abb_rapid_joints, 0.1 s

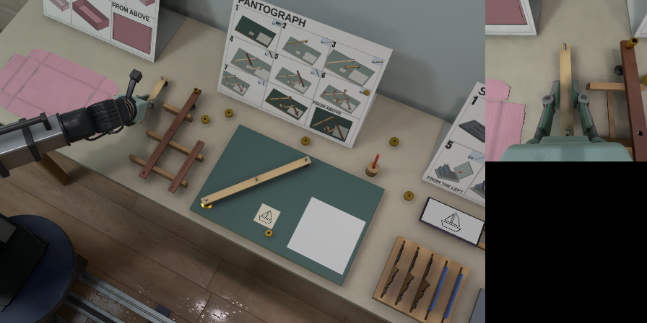R joints -54 80 60 49 34 -51 125, 370 605 31, -5 67 -74, 100 7 0, 19. Torso joints 605. Base. Camera 997 123 1239, -23 33 -92, 88 47 -5
MoveAbsJ [-53.8,80.4,60.0,49.3,34.1,-51.2,124.9], vmax, fine, tool0;
g_MoveTo 18.6;
Set_torso [605.0];
Set_base [0.0,0.0,0.0];

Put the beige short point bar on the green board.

MoveAbsJ [-52.3,84.3,59.4,48.8,32.5,-54.4,127.6], vmax, fine, tool0;
g_MoveTo 0.0;
